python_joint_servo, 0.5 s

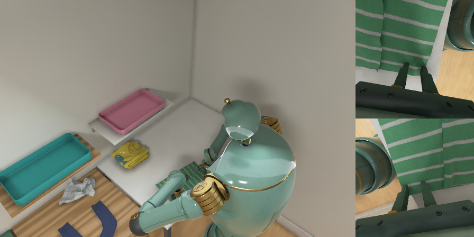R joints 64 31 -104 126 80 -101 52, 262 -97 795, -1 0 -100, 98 -18 -1, 28. L joints 53 41 -88 124 80 -104 16, 299 140 794, 0 -1 -100, -98 18 0, 28. Torso joints 336. Base. Camera -213 731 2106, 49 -56 -67, -75 -66 1
right.servo_j([1.109, 0.545, -1.811, 2.192, 1.399, -1.756, 0.907])
right.gripper.move(0.028)
left.servo_j([0.919, 0.713, -1.529, 2.166, 1.398, -1.819, 0.283])
left.gripper.move(0.028)
torso.move(0.336)
base.move(0.000, 0.000, 0.000)

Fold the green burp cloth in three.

right.servo_j([1.101, 0.542, -1.813, 2.183, 1.386, -1.752, 0.904])
left.servo_j([0.913, 0.714, -1.530, 2.160, 1.390, -1.813, 0.276])
